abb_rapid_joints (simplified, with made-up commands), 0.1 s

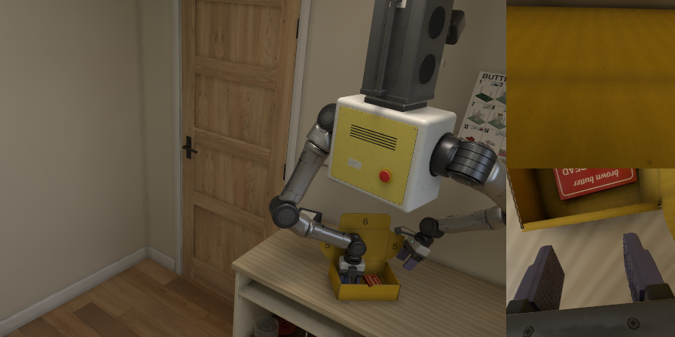R joints 59 16 -119 90 84 -43 -69, 293 4 129, -36 28 -89, 61 80 0, 56. L joints -27 13 -31 99 -3 -69 78, 138 140 20, 0 0 -100, 68 -73 0, 52. Torso joints 761. Base. Camera -1137 -660 1076, 62 69 -38, 76 -65 6
T_ROB_R: MoveAbsJ [58.6,15.7,-119.0,90.0,83.6,-43.2,-69.0], v10, fine, tool0;
T_ROB_R: g_MoveTo 56.5;
T_ROB_L: MoveAbsJ [-27.0,13.5,-30.8,98.7,-3.5,-69.0,77.5], v10, fine, tool0;
T_ROB_L: g_MoveTo 52.0;
Set_torso [760.7];
Set_base [0.0,0.0,0.0];

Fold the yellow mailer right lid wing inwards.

T_ROB_R: MoveAbsJ [58.6,15.7,-119.0,89.9,83.6,-43.1,-68.9], v10, fine, tool0;
T_ROB_L: MoveAbsJ [-27.6,13.8,-30.6,100.7,-3.5,-70.3,77.5], v80, fine, tool0;
T_ROB_L: g_MoveTo 59.0;
Set_base [0.0,0.1,0.0];
